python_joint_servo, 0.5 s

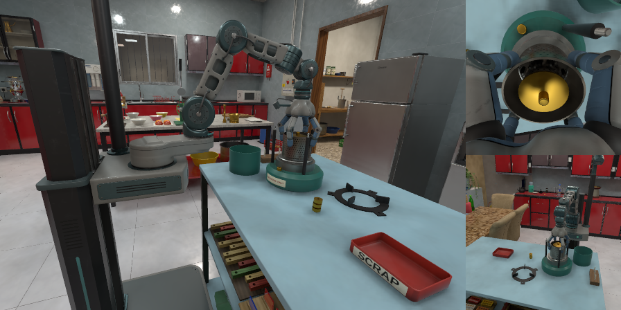R joints -9 19 18 97 0 66 -40, 608 -38 182, 0 0 -100, 86 51 0, 106, tips 0 -62 157, 62 0 157, 0 63 157, -63 0 157. Torso joints 579. Base. Camera 72 -758 374, 33 90 -29, 94 -34 2
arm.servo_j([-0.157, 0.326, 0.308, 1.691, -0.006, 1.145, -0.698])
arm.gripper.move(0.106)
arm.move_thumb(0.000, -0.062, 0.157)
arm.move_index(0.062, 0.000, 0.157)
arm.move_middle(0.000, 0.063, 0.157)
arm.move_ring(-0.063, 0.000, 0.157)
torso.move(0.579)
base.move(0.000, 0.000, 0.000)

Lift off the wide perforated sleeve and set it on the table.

arm.servo_j([-0.121, 0.286, 0.233, 1.438, -0.022, 1.471, -0.677])
arm.gripper.move(0.091)
arm.move_thumb(0.000, -0.051, 0.156)
arm.move_index(0.042, 0.000, 0.155)
arm.move_middle(0.000, 0.044, 0.156)
arm.move_ring(-0.043, 0.000, 0.155)
